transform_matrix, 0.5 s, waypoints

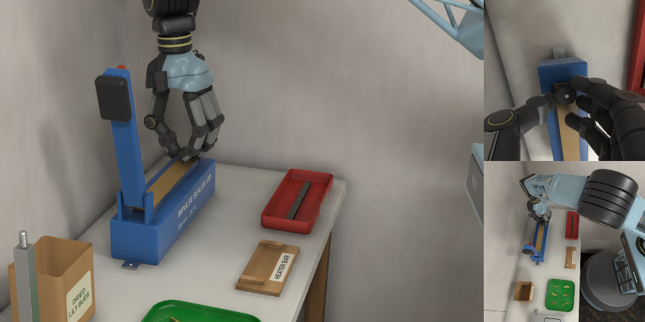R 643 -279 926, -10 3 -99, -95 31 11, 26, tips 0 -22 176, 30 18 178, 0 27 179, -30 12 175. Base. Camera 430 1016 1428, 8 -92 -37, -99 -10 3
matrix: -0.310 -0.945 -0.100 0.643 -0.951 0.309 0.032 -0.279 0.001 0.105 -0.994 0.926; gripper: 0.026; thumb: 0.000 -0.022 0.176; index: 0.030 0.018 0.178; middle: 0.000 0.027 0.179; ring: -0.030 0.012 0.175
base: 0.000 0.000 0.000

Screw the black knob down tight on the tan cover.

matrix: -0.310 -0.946 -0.100 0.643 -0.951 0.308 0.032 -0.279 0.001 0.105 -0.994 0.996; gripper: 0.064; thumb: 0.000 -0.045 0.176; index: 0.030 0.042 0.178; middle: 0.000 0.046 0.178; ring: -0.030 0.042 0.178
